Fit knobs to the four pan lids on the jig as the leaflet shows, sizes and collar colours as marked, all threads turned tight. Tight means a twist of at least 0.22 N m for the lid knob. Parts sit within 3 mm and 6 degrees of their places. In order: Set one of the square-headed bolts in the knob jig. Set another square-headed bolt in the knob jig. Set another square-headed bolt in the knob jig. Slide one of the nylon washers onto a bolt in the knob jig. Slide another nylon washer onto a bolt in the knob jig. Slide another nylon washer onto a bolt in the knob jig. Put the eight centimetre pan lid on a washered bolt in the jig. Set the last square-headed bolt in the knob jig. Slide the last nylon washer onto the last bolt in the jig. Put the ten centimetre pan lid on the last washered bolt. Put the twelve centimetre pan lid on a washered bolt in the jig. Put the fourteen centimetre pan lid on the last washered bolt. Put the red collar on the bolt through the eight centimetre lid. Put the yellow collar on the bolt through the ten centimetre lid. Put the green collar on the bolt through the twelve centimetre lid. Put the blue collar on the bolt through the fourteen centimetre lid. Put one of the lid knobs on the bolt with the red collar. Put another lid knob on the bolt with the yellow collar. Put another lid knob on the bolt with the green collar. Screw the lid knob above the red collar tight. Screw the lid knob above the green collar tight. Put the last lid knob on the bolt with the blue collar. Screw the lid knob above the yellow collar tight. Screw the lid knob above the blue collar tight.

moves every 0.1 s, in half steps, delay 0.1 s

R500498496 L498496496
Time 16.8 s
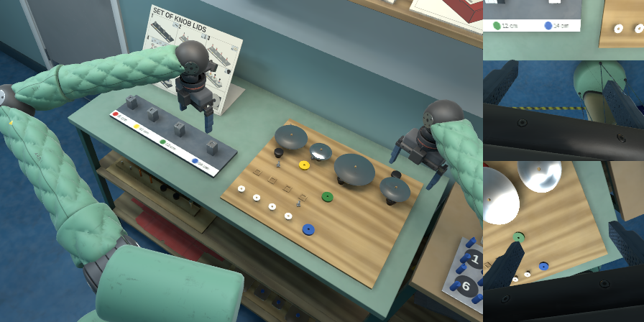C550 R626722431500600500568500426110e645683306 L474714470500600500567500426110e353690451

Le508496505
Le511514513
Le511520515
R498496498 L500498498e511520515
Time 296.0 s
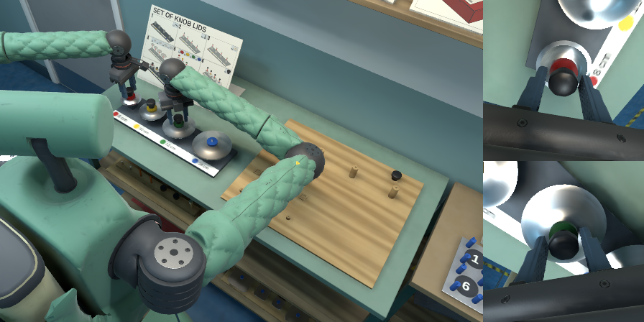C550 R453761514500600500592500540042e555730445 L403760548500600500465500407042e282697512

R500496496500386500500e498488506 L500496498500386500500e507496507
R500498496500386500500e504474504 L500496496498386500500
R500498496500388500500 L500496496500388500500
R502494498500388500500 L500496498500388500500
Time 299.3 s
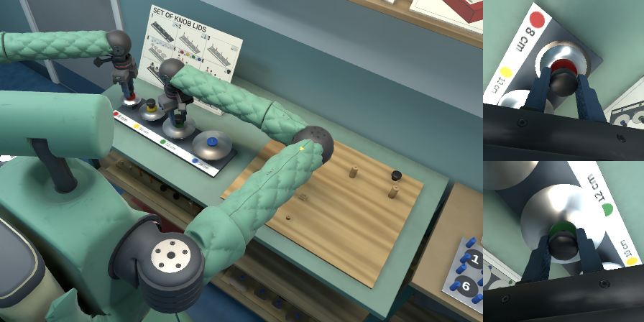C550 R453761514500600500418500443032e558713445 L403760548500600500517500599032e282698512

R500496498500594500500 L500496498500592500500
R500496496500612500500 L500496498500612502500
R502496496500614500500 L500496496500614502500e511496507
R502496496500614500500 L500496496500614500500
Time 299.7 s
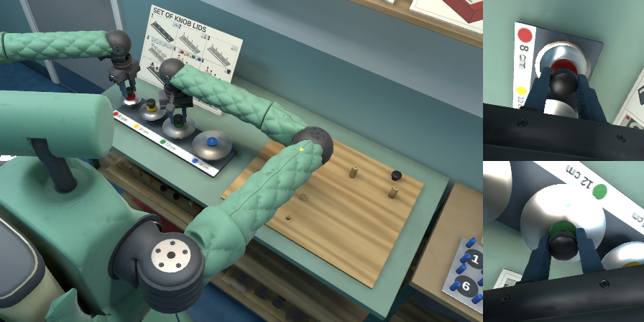C550 R453761514500600500400500493032e558715445 L403760548500600500565500576032e282698512

R502496496500614500500 L500496496500614500500
R500496496500614498500e492514505 L500496496500614502500
R502496496498612500500 L500496496500612502500e509498507
R502496496498614500500 L500496496498614500500
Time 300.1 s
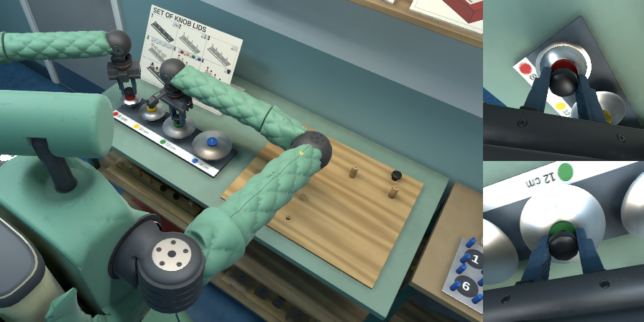C550 R453761514500600501428499569032e558718445 L403760548500600501600500503032e282698512

R502496496498612500500 L500496496498612500500
R500498496498614498500 L500496496500614502500
R500498496498612498500 L500496496500612502500e509498507
R500498496500616500500 L500496496500616500500
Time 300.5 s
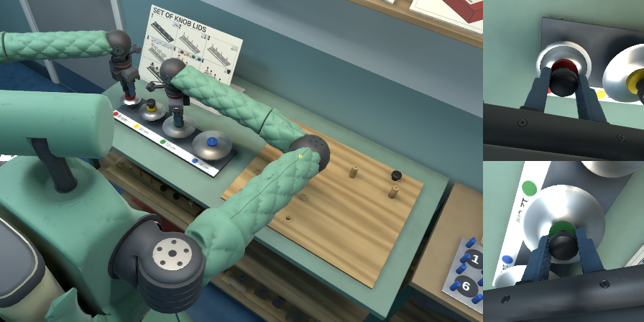C550 R453761515499600500503500600032e557722445 L403760548500600500569500428032e282698512

R500498494500614500500 L500496496500616500500
R500498494498614500500e490520503 L500496496500614500500
R500496496498616500500 L500496496500614502500
R500496496498614500500 L500496496500614500500e508496505
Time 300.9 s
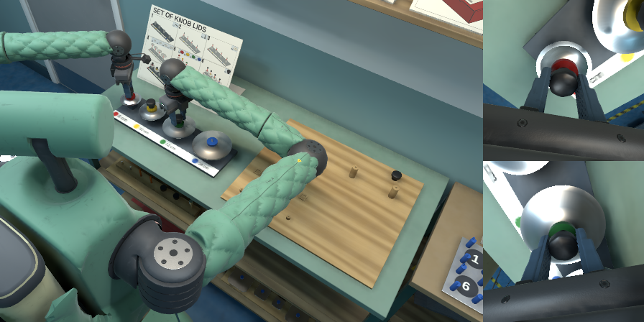C550 R453761515500600501576500565032e556727444 L403760548500600500493500400032e282697512

R500498494500614500500 L500496496500614500500
R500498494500612500500 L500496496500612500500
R500498496498614500500 L500496496500614502500
R500498496498614500500 L500496496500616500500
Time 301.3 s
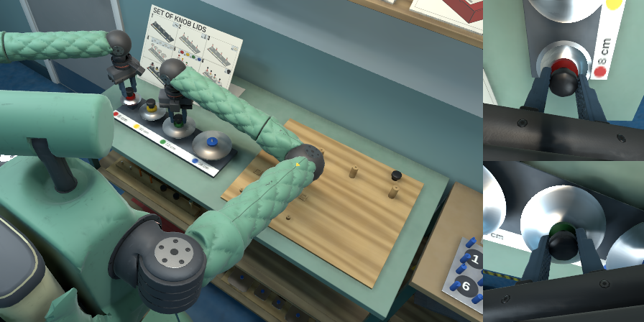C550 R453761515500600501599500487032e555732444 L403760548500600500421501438032e282697512

R500498496500614500500 L500496496500614500500e508498505
R500498496500616500500 L500496496500614500500
R500496496500612500500 L500496496500612500500
R500498496500614500500e480534502 L500496498500614500500
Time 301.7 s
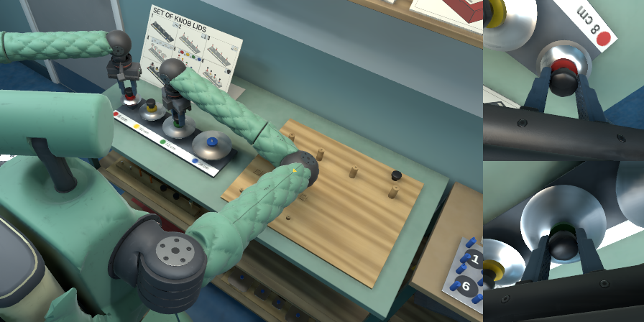C550 R453761514500600500556500417032e552739444 L403760548500600500402500518032e282697512

R500498496500606500510e488516503 L500496498500606500510e507498507
R500498496500568500500e484522503 L500496496500570502500
R500496496500524500500
L500498498500504500500
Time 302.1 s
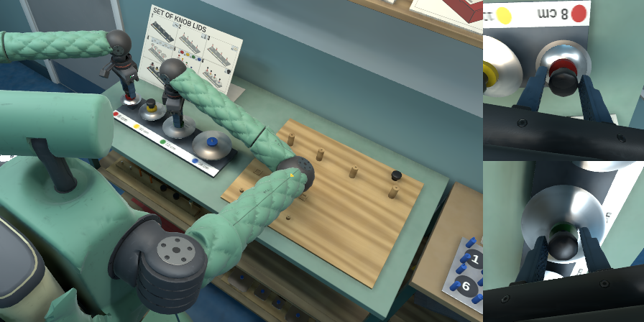C550 R453761514500600500489500401042e549745443 L403760548500600500437500577042e282697512

R500496498500492500500 L500496500500492500500
R500498498500454500500 L500496498500452500500
R500496498500412500500 L500496496500412500500
R500496498502390500500 L500496496500390500500
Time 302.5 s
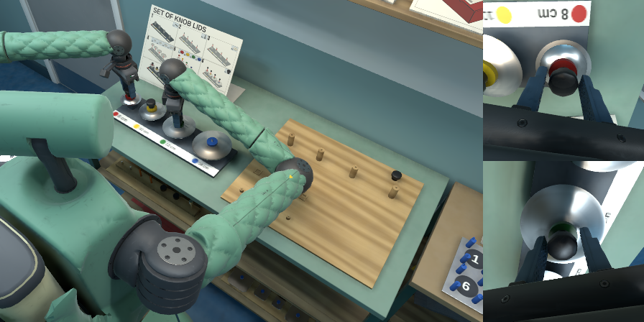C550 R453761514500600500501500400042e549745443 L403760548500600500428500569042e282697512

R500496498500384500500 L500496498500386500500e508498505
R500496498500384500500 L500496498500386500500
R500496498500384500500e509462507 L500496498502384500500
R500498496500386500500 L500498496500384500500
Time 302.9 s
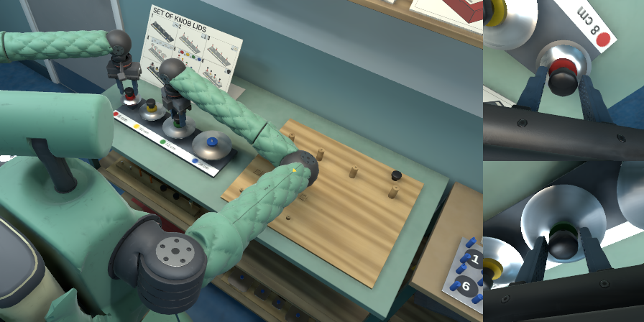C550 R453761514500600500574500433042e552737444 L403760548500600500400500495042e282697512

R502496496500388500500 L502496496500386500500
R500496496500388500500 L500496498500388500500e508496505
R500496498500386500500 L500496498500386500500
R500498498500388500500 L500496498500388500500
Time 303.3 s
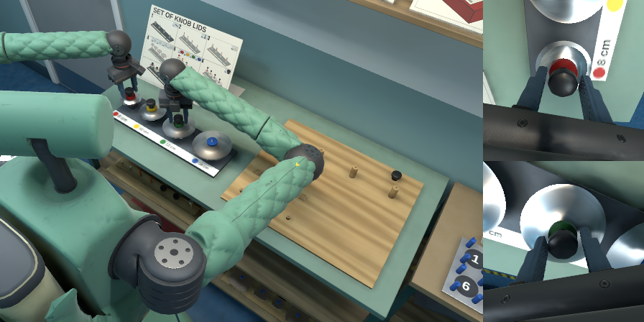C550 R453761514500600500599500510042e555730444 L403760548500600500438500422042e282697512

R500496498500386500500 L500498496500386500500
R500496496500388500500 L502496496500388500500e509500507
R500496496500386500500 L500496498500386500500
R500496498500386500500 L500496498500386500500
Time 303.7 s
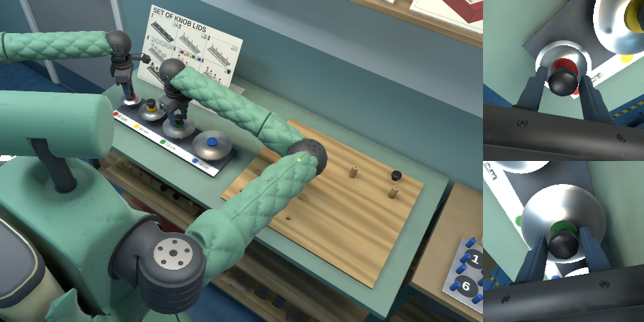C550 R453761514500600500560500580042e556725445 L403760548500600500515500401042e282697512

R500498498500388500500e500476506 L500498496500388500500
R500498496500388500500 L500496496500388500500e511496507
R500496496500386500500 L500496498500386500500
R500496498500388500500 L500496498500388500500
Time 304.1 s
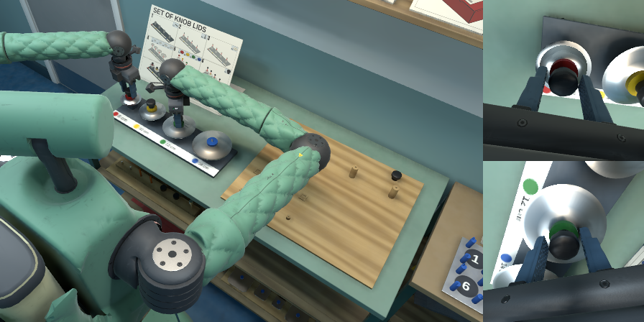C550 R453761514500600500479500598042e557720445 L403760548500600500584500446042e282697512

R500498498500386500500 L500498496500386500500
R500496498500388500500 L500496498500388500500e508496505
R500496496500386500500 L500496498500386500500
R502496496500388500500 L502494498500388500500
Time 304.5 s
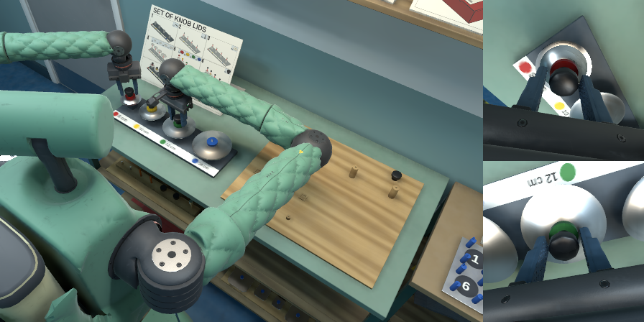C550 R453761514500600500414500550042e557716445 L403760548500600500596501526042e282697512

R500498498500386500500 L500496496500386500500
R500498498500386500500 L500496496502386500500
R500496498500394502500e498486504 L500498496502396500500
R500496498500432502500 L500498498500432500500
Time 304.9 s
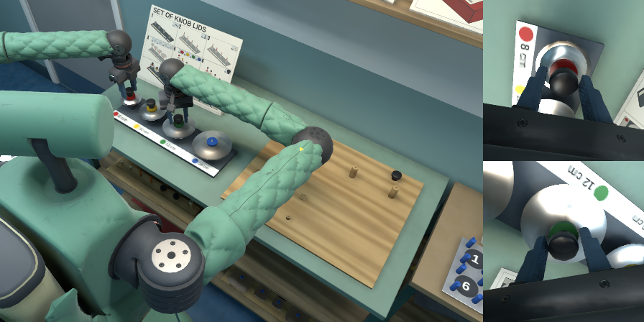C550 R453761514501600500405501470042e558714446 L403760548500600500546500589042e282698512

L500496498
R500498496500496500500 L500496498500496500500
R502496496500500500460 L502496496500500500460
R500496496500500500460 L502496496500500500460
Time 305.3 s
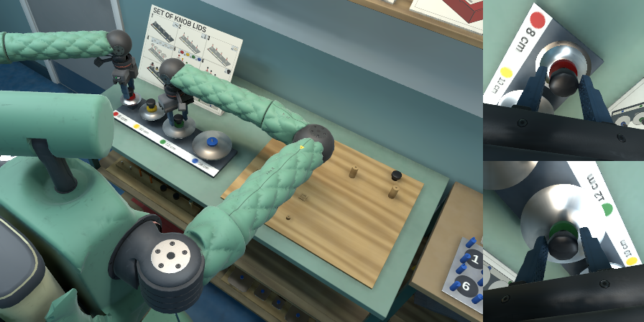C550 R453761514500600500418500443042e558712446 L403760548500600499517501599042e282698512

R500498498502500500460 L500496498502500500464
R500498498502500500462
hold
hold
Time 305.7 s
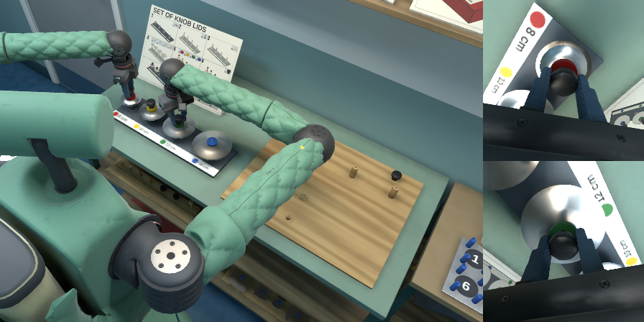C550 R453761514500600500418500443032e558712445 L403760548500600500517500599032e282698512

hold
hold
R500498498500546500500 L500496498500548500500e508494505
R500498498500594500500 L500496498500594500500
R500498498500614500500 L500496498500612500500
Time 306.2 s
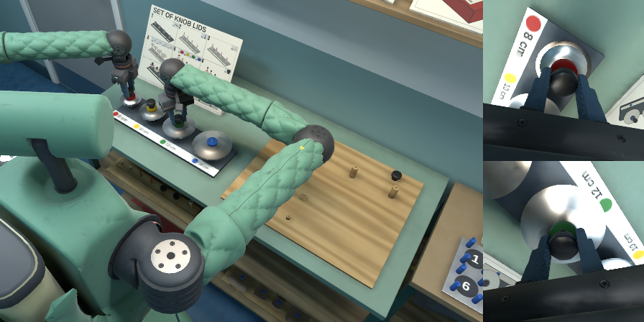C550 R453761514500600500407500463032e558712445 L403760548500600500540500592032e282697512

R500498498500612500500 L500496498500610500500
R502498498500612498500 L500496498500614500500
R502498498500614498500 L500496496502616500500e508498505
R502498498500612498500 L500496496502612500500
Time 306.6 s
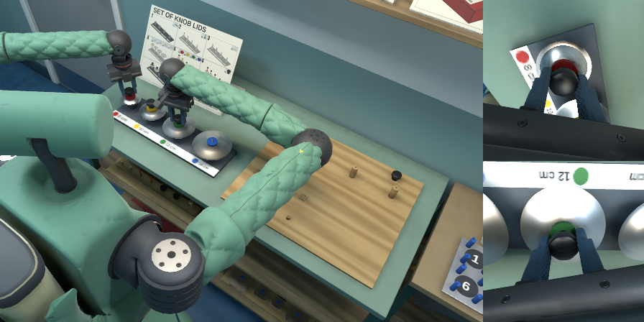C550 R452761514500600499410500544032e558716445 L403760548500600500594500533032e282698512

R502498496500614498500 L502496496500612500500
R502498496500614500500e494516504 L502498496498614500500
R502498496500612500500e496506504 L500496496500612500500e507498507
R502498496500612498500e492520503 L500496496500612500500
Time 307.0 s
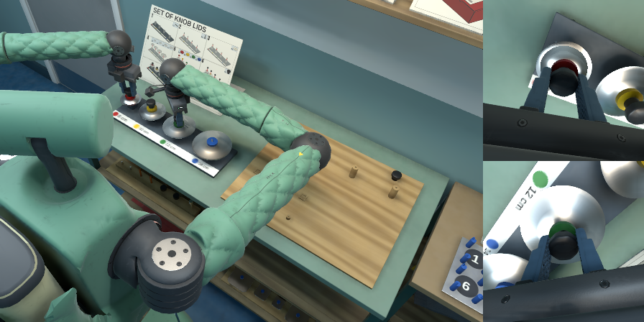C550 R452761514499600500472500596032e557719445 L403760548500600500588500453032e282698512

R502498496500614498500 L500496496500616500500
R502498496498612498500 L500498496500614500500
R502498496498614500500 L500496496500614500500
R502498494500612500500 L500496496500610502500e509498507
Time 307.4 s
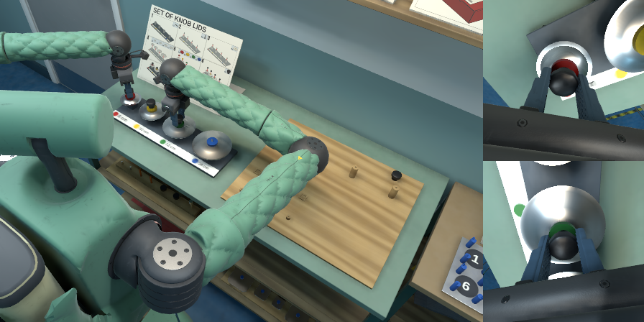C550 R453761515500600500553500585032e557724445 L403760548501600501523500403032e282697512

R500498494500614500500 L500496496500612502500
R500498494498612500500 L500496496500612502500
R500498494498614500500 L500496496500616500500
R500498496498614500500e486526505 L500496496500616500500e507498507
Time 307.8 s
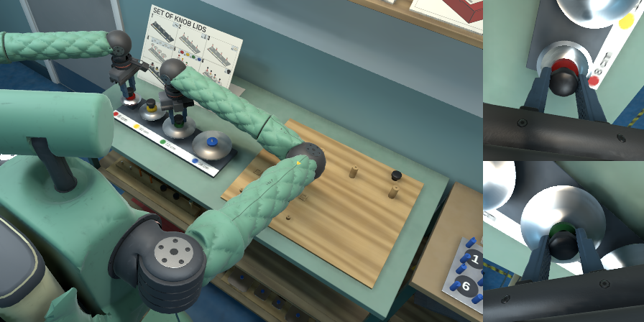C550 R453761515499600501598500517032e555729444 L403760548500600500443500418032e282697512

R500498496498614500500 L500496496500612502500
R500498496498616500500 L500496496500614502500
R500498496500612500500 L500496496500612500500
R500498496500612500500 L498496496500614500500e508498505
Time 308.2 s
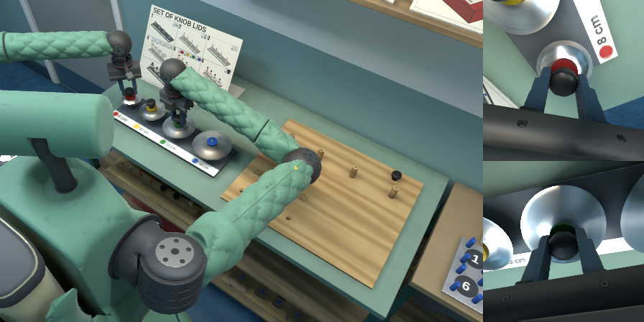C550 R453761515500600500579500438032e553735444 L403760548500600500401500487032e282697512

R500498496500612500500 L498496496500614500500
R500498496500612500500 L500496496500612502500
R500498496500608500510e482534503 L500498496500606502510
R500498496500566500500 L500498498500566502500e509500507
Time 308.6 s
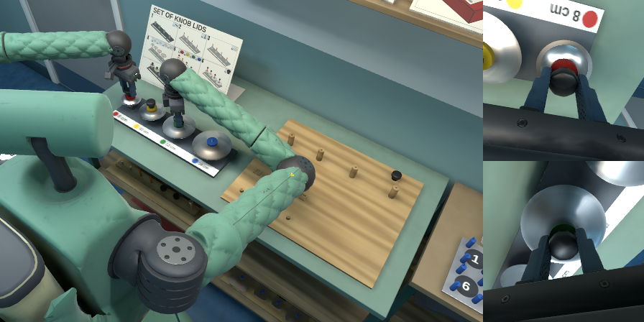C550 R453761514500600500508500400032e550743443 L403760548500600500423500564032e282697512

R500498496500526500500 L500496498500526500500
L500494498500504500500
R500498498500492500500 L500498496500494500500
R500496498500456500500 L500498498500456500500
